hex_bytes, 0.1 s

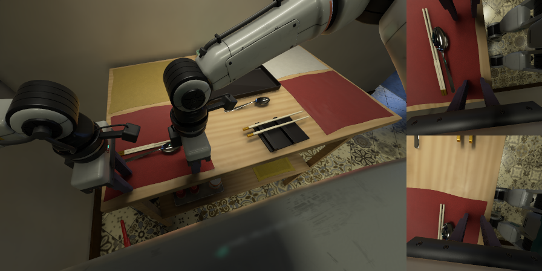R -27 406 197, -1 100 0, 29 0 -96, 36. L -204 406 145, 0 100 0, 29 0 -96, 36. Base. Head -17 54. Camera 424, 0 81 58, 100 0 0

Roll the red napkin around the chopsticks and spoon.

800800807800800800B7E800800800800800800B7B800800800800800
